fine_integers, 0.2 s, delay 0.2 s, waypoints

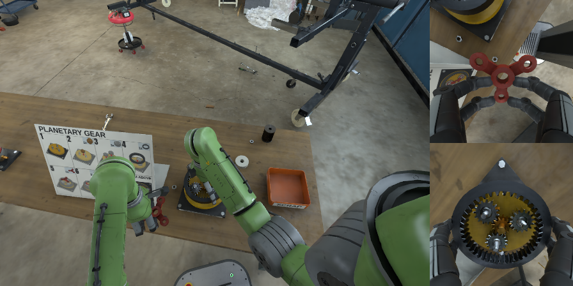R 429 -54 81, 0 0 -100, -92 -39 0, 126, tips 18 -83 140, 18 84 139, -18 84 140, -18 -83 140. L 331 145 140, 0 0 -100, -99 -11 0, 27, tips 19 23 129, 18 -20 129, -18 -17 129, -18 18 129. Base. Head -13 53. Camera 106 -17 756, 59 -14 -80, -23 -97 0
42927,-5396,8128,-26221,17304,10,12610,1843,-8276,14036,1842,8447,13941,-1842,8363,14017,-1842,-8254,14050,33051,14497,14028,23370,-20930,-23,2690,1920,2306,12934,1842,-1984,12924,-1842,-1735,12925,-1842,1785,12931,0,0,0,-2302,9195

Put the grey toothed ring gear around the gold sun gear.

42884,-5335,6469,-26253,17325,66,12610,1775,-5524,14839,1942,4064,14941,-1742,4264,15016,-1842,-4181,14971,33038,14560,14090,23498,-20832,32,1245,1897,1670,12610,1742,-785,12225,-1942,-1034,12625,-1942,885,12430,59,-3,-6,-2185,9188
